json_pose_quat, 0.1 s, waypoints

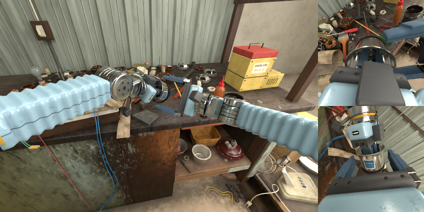R 470 -109 180, 66 75 -2, 38 -31 87, 94. L 527 -97 159, 63 -60 -49, -77 -55 -33, 21. Camera 59 -17 416, 81 -15 -57, -18 -98 0
{"right": {"position": [0.470, -0.109, 0.180], "rotation": [0.073, 0.415, 0.582, 0.695], "gripper": 0.094}, "left": {"position": [0.527, -0.097, 0.159], "rotation": [0.092, 0.725, -0.468, 0.497], "gripper": 0.021}}

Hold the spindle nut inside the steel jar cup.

{"right": {"position": [0.450, -0.132, 0.180], "rotation": [0.071, 0.417, 0.584, 0.693], "gripper": 0.073}, "left": {"position": [0.527, -0.097, 0.160], "rotation": [0.092, 0.724, -0.468, 0.498], "gripper": 0.011}}
